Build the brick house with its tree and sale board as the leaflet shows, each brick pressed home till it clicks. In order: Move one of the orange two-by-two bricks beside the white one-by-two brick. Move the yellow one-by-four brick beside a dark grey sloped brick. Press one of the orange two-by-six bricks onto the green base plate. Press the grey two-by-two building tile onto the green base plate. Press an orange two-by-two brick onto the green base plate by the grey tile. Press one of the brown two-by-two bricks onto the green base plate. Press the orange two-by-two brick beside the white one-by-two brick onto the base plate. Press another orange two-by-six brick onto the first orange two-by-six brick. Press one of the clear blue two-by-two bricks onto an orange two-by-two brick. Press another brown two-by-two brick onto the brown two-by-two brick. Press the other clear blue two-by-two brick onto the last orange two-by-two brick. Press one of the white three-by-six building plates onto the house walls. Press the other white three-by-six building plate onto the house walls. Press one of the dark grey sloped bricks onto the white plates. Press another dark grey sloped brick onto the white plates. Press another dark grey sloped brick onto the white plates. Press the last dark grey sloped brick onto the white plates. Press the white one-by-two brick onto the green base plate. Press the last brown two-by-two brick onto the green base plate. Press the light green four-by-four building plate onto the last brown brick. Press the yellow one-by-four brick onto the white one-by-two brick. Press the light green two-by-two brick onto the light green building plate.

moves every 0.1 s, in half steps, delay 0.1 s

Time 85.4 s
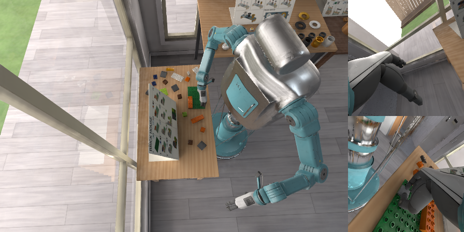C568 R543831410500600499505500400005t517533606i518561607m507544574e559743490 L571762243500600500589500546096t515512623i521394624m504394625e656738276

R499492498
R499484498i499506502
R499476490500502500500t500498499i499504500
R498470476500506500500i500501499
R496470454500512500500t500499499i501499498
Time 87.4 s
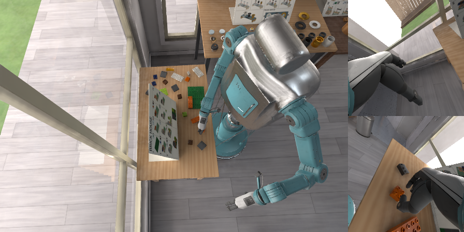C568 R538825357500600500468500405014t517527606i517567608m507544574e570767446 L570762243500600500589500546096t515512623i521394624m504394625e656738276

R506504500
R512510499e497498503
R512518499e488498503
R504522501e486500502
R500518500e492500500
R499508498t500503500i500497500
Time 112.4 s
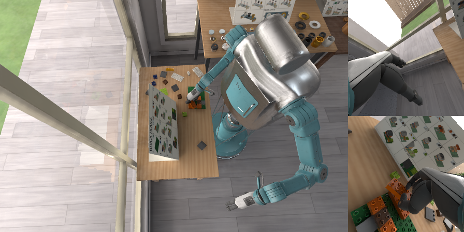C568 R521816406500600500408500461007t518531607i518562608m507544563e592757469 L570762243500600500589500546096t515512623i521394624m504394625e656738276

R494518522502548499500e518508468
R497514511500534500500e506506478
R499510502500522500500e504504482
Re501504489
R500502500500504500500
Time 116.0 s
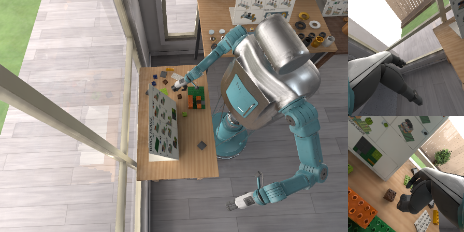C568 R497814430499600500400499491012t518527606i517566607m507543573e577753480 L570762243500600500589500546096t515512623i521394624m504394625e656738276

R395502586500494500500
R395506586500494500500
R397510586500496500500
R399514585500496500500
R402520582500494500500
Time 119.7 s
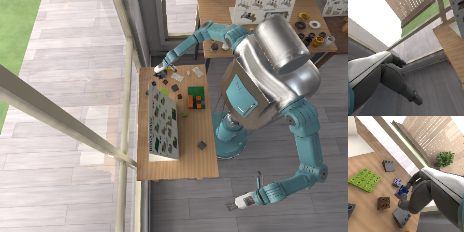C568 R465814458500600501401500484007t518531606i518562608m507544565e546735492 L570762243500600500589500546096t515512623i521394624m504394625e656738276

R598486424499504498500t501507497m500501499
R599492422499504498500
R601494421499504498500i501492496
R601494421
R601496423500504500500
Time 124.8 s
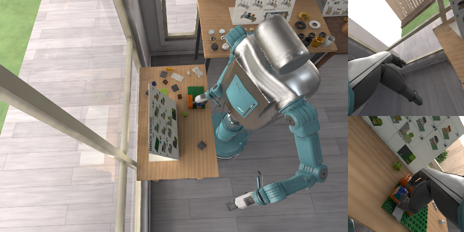C568 R535820403499600508400499495010t518530606i518564607m507545563e596758463 L570762243500600500589500546096t515512623i521394624m504394625e656738275

R451478532496492499500i499502500m500499507e460492542
R431488545496490499500t499499500m500498507e440488553
R413498554496488499500m500500506e427484559
R405506561496488499500m500500505e423478560
R405514561496488499500e421472554
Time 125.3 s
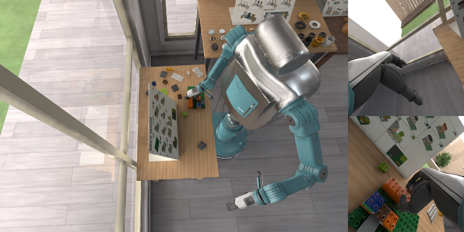C568 R519817414499600505401499487013t517527606i517566607m507543571e585756474 L570762243500600500589500546096t515512623i521394624m504394625e656738276

R412520557494488500500e428470546
R428524546493488498500e442474532
R447524535496490499500e456482520
R468520521498494501500e473490509
R486518510e488498501
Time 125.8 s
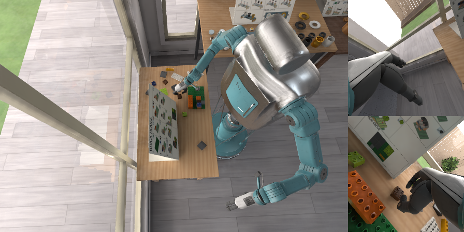C568 R500823426499600501403500477013t517527606i517566607m507543574e567749484 L570762243500600500589500546096t515512623i521394624m504394625e656738276

R495510503500498500500e496500499
hold
hold
R506504490
R508508483
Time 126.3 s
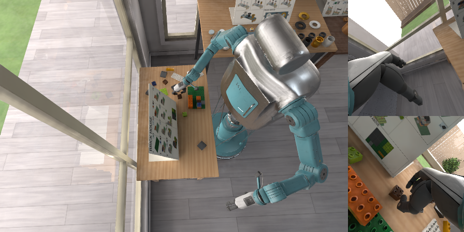C568 R499824426500600500403500475013t517527606i517566607m507543574e566749485 L570762243500600500589500546096t515512623i521394624m504394625e656738276

R507518486
R503524495
R500518500
R498510501
hold
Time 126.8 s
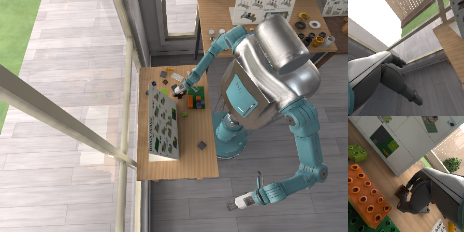C568 R500829424500600500403500475013t517527606i517566607m507543574e567752482 L570762243500600500589500546096t515512623i521394624m504394625e656738276

hold
Rt500503500i500498501
Rt501505500i501496501
hold
Ri500495500
Rt500498500i499500500
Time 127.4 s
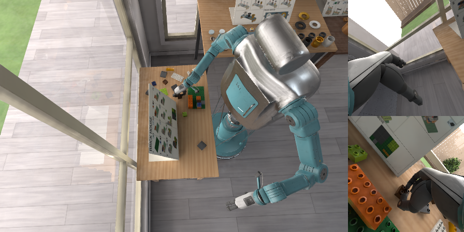C568 R499829424499600500403500476007t518531607i518563608m507543574e567752481 L570762243500600500589500546096t515512623i521394624m504394625e656738276

Rt500501499i500497499
Rt500504498i501495498m500500497
Rt500506497i501494497
Rm500500497
R500496500t500507497i501492497m500500497
R502490499m500500497
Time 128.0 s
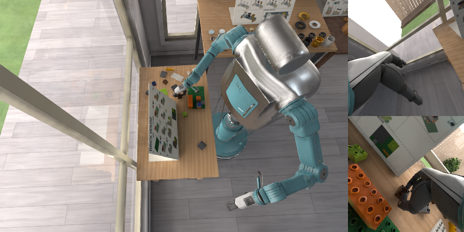C568 R499829424500600500403500476007t518530606i518562607m507543571e567752481 L570762243500600500589500546096t515512623i521394624m504394625e656738276

R502472499m500500497
R505452497498504501500
R517434493498506499500m500500497
R532424489499508498500
R556428479502510499500
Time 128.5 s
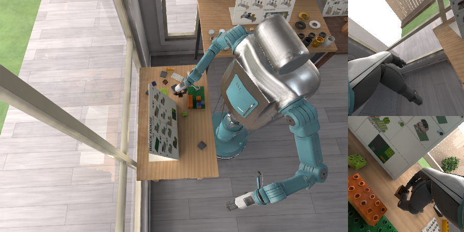C568 R501819423500600499402500478007t518531607i518562608m507543567e568749485 L570762243500600500589500546096t515512623i521394624m504394625e656738276

R577440471500510500500m500501498
R593456467500510500500e565506489
R598472465500510500500e573508478
R596496466500510500500e579510469
R589516468500510500500e577508465
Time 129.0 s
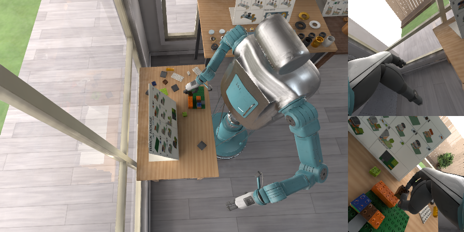C568 R521805416500600500401500487007t518531607i518562608m507544564e583749483 L570762243500600500589500546096t515512623i521394624m504394625e656738276

R562536477502508499500e556506468
R536546486502506499500
R515538494499504498500
R504524499498504499500
R500512500
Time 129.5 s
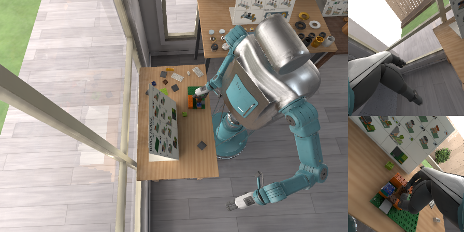C568 R536813411500600500400500494007t518531607i518562608m507544564e596751476 L570762243500600500589500546096t515512623i521394624m504394625e656738276

hold
R500500500
hold
hold
R499512502500502500500
R497524503
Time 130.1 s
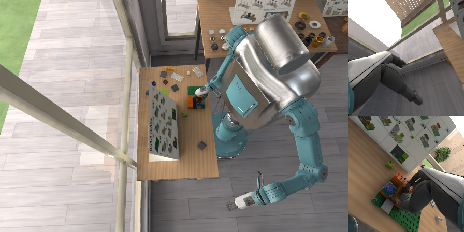C568 R536815411500600499400500495007t518531607i518562608m507544564e596751476 L570762243500600500589500546096t515512623i521394624m504394625e656738276

R498528501
R499524498
R501516496
R499510496
R498508499
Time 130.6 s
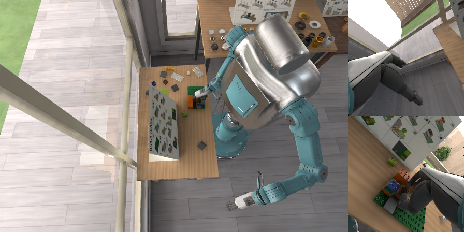C568 R535821411500600499400500495007t518531607i518562608m507544564e596752474 L570762243500600500589500546096t515512623i521394624m504394625e656738276

R498508501
R501510502
R503516503
R505520505
R505520505
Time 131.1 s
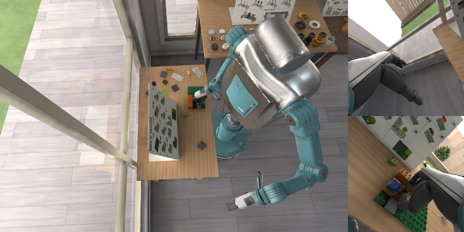C568 R535822411500600499400500495007t518531606i518562607m507544564e596753473 L571762243500600500589500546096t515512623i521394624m504394625e656738276

R505518505
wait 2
R503508503t500504499i501496499
R501498502t500500501i500499500
R498492501t500499500i500501500e493500504
R496484501t500498500i500502500e491500506
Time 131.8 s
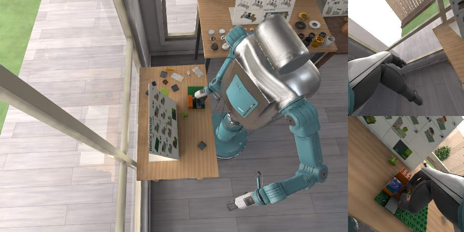C568 R535822411500600499400500495007t518531606i518563607m507544564e596753473 L570762243500600500589500546096t515512623i521394624m504394625e656738276

R487474506500498500500t500497500i500503500
R473470514500496500500t500497500m500499503
R447472527500492500500i499502500m500500506
R424478539500490500500m500499507
R403484549500488500500t499500500m500500506
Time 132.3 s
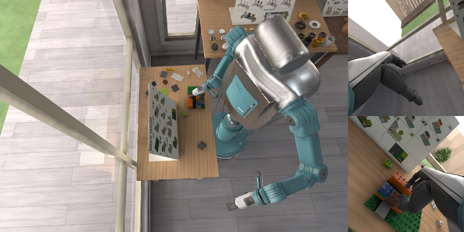C568 R529816414500600499400500492012t518527606i518566607m507544566e590752478 L571762243500600500589500546096t515512623i521394624m504394625e656738275

R394488553500486500500m499500505e404470551
R388492555500486500500e400464545
R386496555500488500500m500500502e407460538
R389500557500488500500e412460528
R389502557500488500500e416458520
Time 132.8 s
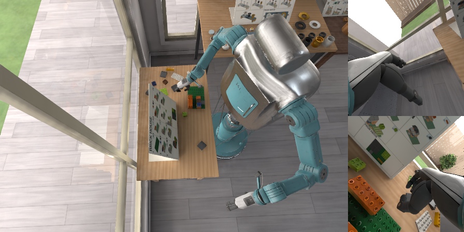C568 R502814428500600500402500481013t517527606i517567607m506543574e567744490 L570762243500600500589500546096t515512623i521394624m504394625e656738276

R388506555501488502500e418460512
R388508555501488502500e420464503
R391512556500486500500e421468492
R393514556500486500500
R400518552500488500500
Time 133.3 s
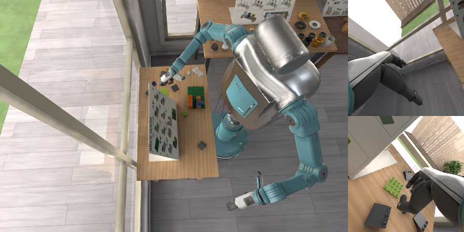C568 R472816442500600500405500469013t517527606i517567607m507543574e545734492 L570762243500600500589500546096t515512623i521394624m504394625e656738276

R411520547500490500500
R422522542500492500500
R435524534501492502500
R456524522501492502500
R480520510
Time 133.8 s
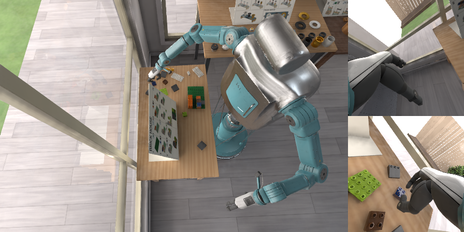C568 R450821454501600500408501460013t517527606i517567607m507543574e528732481 L570762243500600500589500546096t515512623i521394624m504394625e656738276

R493514504
R499506502501498502500
R500502500
hold
hold
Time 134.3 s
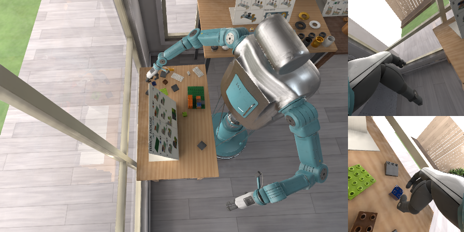C568 R447824455499600500409500458013t517527606i517567607m507543574e526736477 L570762243500600500589500546096t515512623i521394624m504394625e656738276

R506504490
R510510483499498498500
R507518488
R502524493500500500500
R499520498
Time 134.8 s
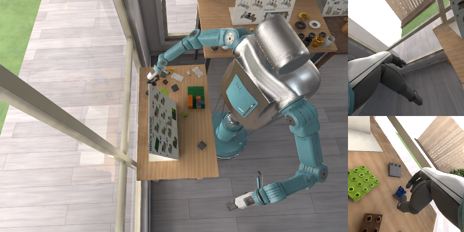C568 R448826453500600500410500457013t517527606i517567607m507543574e526737475 L570762243500600500589500546096t515512623i521394624m504394625e656738276

R500510500t500503500i500498500
Rt501505500i501495500
hold
R500502500i500495500
Rt500498500i500499500
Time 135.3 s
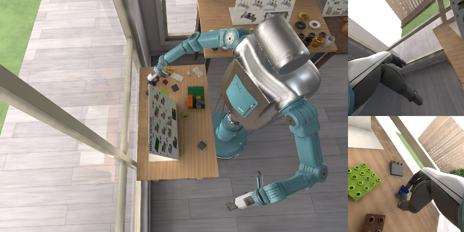C568 R448829453500600500410500457008t518530607i518563608m507543574e526739473 L570762243500600500589500546096t515512623i521394624m504394625e656738276

Rt500501498i501497498m500500499
Rt500505497i501495497m500500497
Rt500504498i500497498
Rt500502499i500497499m500500497
R502496499t500501499i500498499m500500497
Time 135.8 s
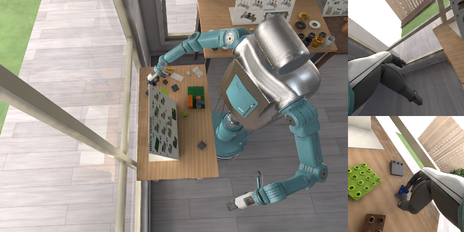C568 R448829453500600500410500457007t518530606i518562607m507543572e526739473 L570762243500600500589500546096t515512623i521394624m504394625e656738276

R504492499500498500500m500500497
R512484497500488500500m500500497
R523476492500476500500t500502499i501496499m500500497
R540470485500460500500
R556470477500446500500m500501498
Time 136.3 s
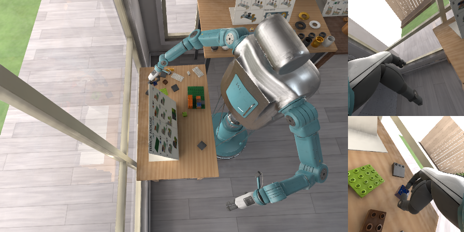C568 R451826452500600500414500449007t518531606i518563607m507543567e528737477 L570762243500600500589500546096t515512623i521394624m504394625e656738276

R567470472499438498500t500503498i501495498m500501498
R573472470499434498500t500504498m500501498
R575476470499432498500t500505498i501494497m500501498
R577480469498432499500i501493497
R577482469498434499500t500506497i501492497m500500499e505482517
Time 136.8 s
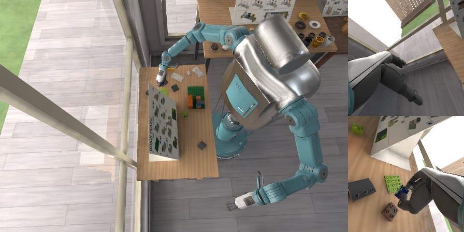C568 R468819445500600501453501412008t518531606i518562608m507545564e534732487 L570762243500600500589500546096t515512623i521394624m504394625e656738276

R579482469499434498500
R579484469499432498500t500507497
R579486469499432498500i501492496
R579488469499434498500
R579488469500434500500
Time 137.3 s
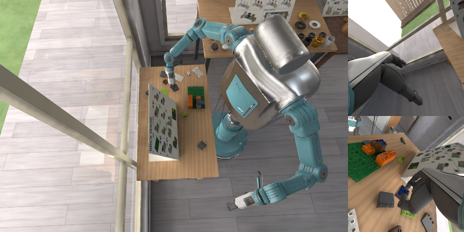C568 R489814437500600500512500401008t518531607i518562608m507545563e534728490 L570762243500600500589500546096t515512623i521394624m504394625e656738275

R579490469500434500500
R579492469499434498500
R578492467499434498500
R579494469501434498500
R579496469501434498500
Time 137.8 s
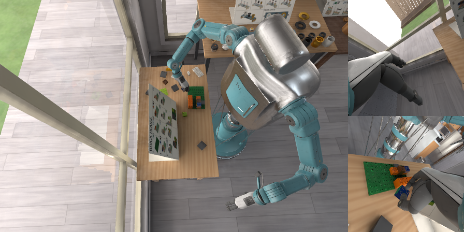C568 R509811428499600500566500425008t518531607i518562608m507545563e533729489 L570762243500600500589500546096t515512623i521394624m504394625e656738275

R579498469499434498500
R575500470500434500500t500504498i501495498
R569506471500436500500
R558512476500442500500m500500501
R543514482502452499500
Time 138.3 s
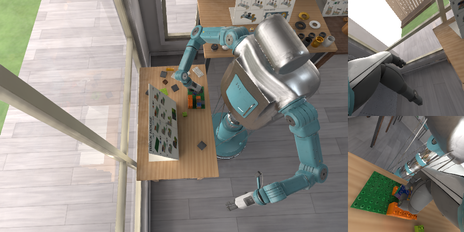C568 R529811421500600500597500477008t518531607i518562608m507545563e531736481 L570762243500600500589500546096t515512623i521394624m504394625e656738275

R524512489502466499500
R511512495499478498500m500500501
R504508499
hold
hold
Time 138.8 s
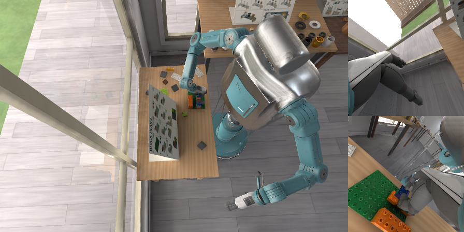C568 R536814418500600500600500505008t518531607i518562608m507545564e531741475 L570762243500600500589500546096t515512623i521394624m504394625e656738275

hold
R499512502500502500500
R499524502500504500500
R498526501
R499522498
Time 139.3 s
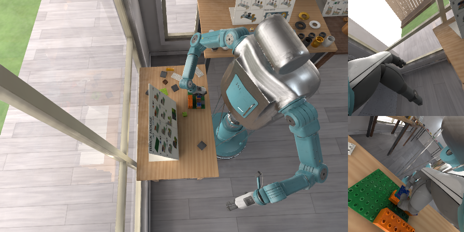C568 R536818418500600500600500503008t518531607i518562608m507545565e531742475 L570762243500600500589500546096t515512623i521394624m504394625e656738276

R499518498
R499512498
R499506498
R501506498
R500512500
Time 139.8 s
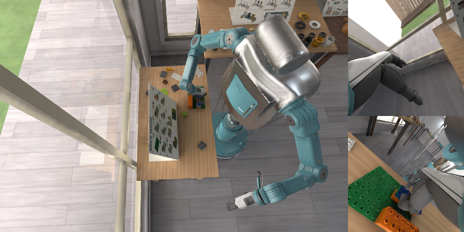C568 R535821418500600500600500503008t518531607i518562608m507545565e532744473 L570762243500600500589500546096t515512623i521394624m504394625e656738276

R501516502
R501518502i501494497
R499518502t500505498i501493497m500500499
Rt500506498
Rt500507498i501492498
Rt501508497m500500499
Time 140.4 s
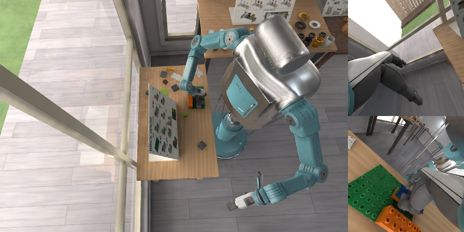C568 R535823418500600500600500503008t518531606i518563607m507545564e532744472 L571762243500600500589500546096t515512623i521394624m504394625e656738276

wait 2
R501506502t500504499i500495499
R502498501t500500501i500499500
R502492501t500499500i500501500
R501486504t500500499i500500499
R500476515500494500500t500499499i500501499
R503472532500488500500t500496500i500504500m500499504
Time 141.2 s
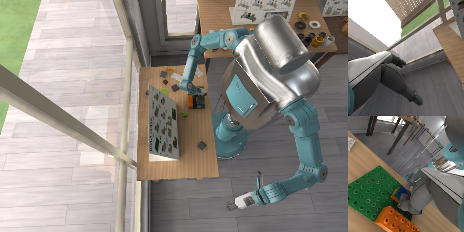C568 R536821418500600500600500503009t518530606i518563607m507545563e532744473 L570762243500600500589500546096t515512623i521394624m504394625e656738275

R504476561500480500500t499490501i499510501m500500506
R507484587500474500500t499490501i499511501m500500506
R509494609502470499500t499492500m500500506
R507500620502468499500i499504500m500499505
R509506626500468500500
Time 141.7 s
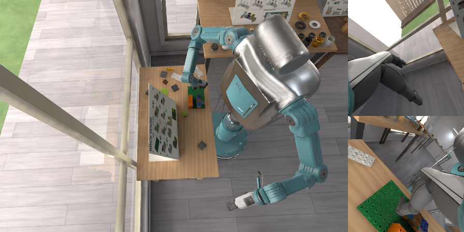C568 R537816436500600500598500522024t517520607i517574608m507544570e532733485 L570762243500600500589500546096t515512623i521394624m504394625e656738276

R509512626500468500500m500500502
R507518620500468500500
R507522612502468499500
R506526592502472499500
R506526567500476500500
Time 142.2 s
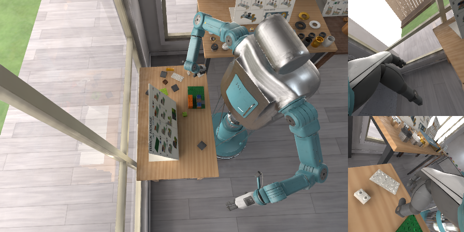C568 R539820468500600500587500549026t517518606i516575608m507544574e535719496 L570762243500600500589500546096t515512623i521394624m504394625e656738276

R503522541500482500500
R501518520502490499500
hold
R500504500501498502500
hold
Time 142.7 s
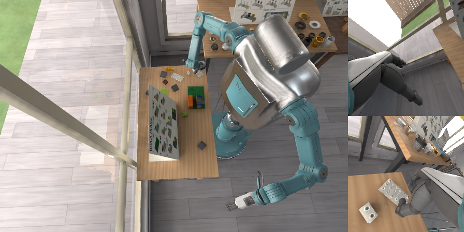C568 R540825478501600500579499561026t517518606i516575608m507544574e536719496 L570762243500600500589500546096t515512623i521394624m504394625e656738276

R500500500
hold
R495504503
R489510511
R489518511
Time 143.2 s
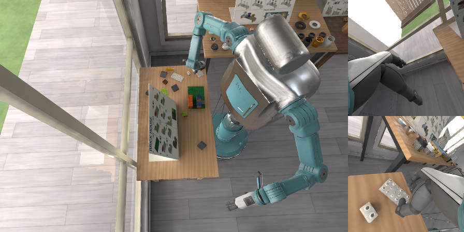C568 R539825478500600500579500561026t517518606i516575608m507544574e537719496 L570762243500600500589500546096t515512623i521394624m504394625e656738275

R493522506
R498524501
R500522500
R500516500
R500510500
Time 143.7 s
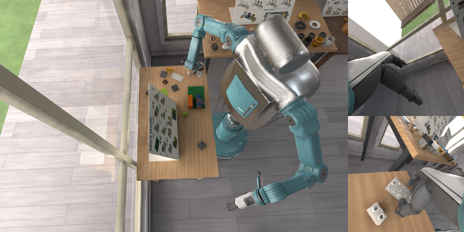C568 R538831480500600500579500561026t517518606i516575608m507544574e537723495 L570762243500600500589500546096t515512623i521394624m504394625e656738275

R500506500t500505500i500495500
hold
Rt500501500i500499500
Rt500503499i500497499m500500499
Rt500504499m500500497
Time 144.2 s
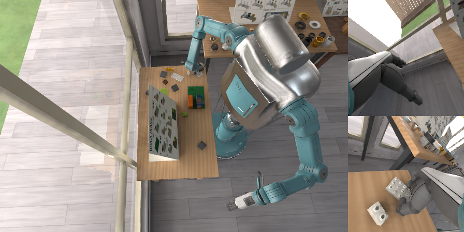C568 R538832480500600500579500561023t516520606i517573608m507544574e537724494 L570762243500600500589500546096t515512623i521394624m504394625e656738275

Rt500503499
R500498500t501505499i501495499m500500497
R499496498m500500497
R500490492499506498500t501505499i501495499m500500497
R497480482499518498500t500506499i501495498m500500497
R495472466500532500500i501494498m500500497
